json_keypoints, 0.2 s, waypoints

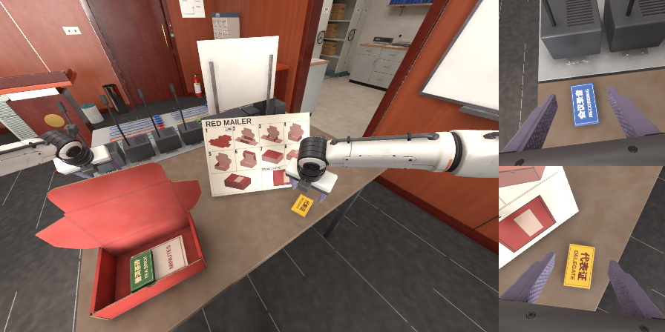R 540 -180 86, 34 -23 -91, -56 -83 0, 85. L 604 608 84, 45 35 -82, 62 -79 0, 80. Base. Head 3 42. Camera 154 4 547, 74 4 -67, 5 -100 0
{"right": {"points": [499.2, -152.1, 195.4, 569.1, -136.0, 85.7, 510.5, -223.2, 85.9]}, "left": {"points": [550.1, 565.9, 182.9, 634.7, 568.9, 84.1, 573.0, 647.8, 84.5]}, "base": [0.0, 0.0, 0.000], "head": [0.054, 0.732]}

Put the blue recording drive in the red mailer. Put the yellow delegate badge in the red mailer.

{"right": {"points": [502.3, -153.9, 171.4, 572.2, -137.8, 61.7, 513.6, -225.0, 61.9]}, "left": {"points": [553.9, 569.1, 158.9, 638.5, 572.1, 60.1, 576.8, 651.0, 60.5]}}
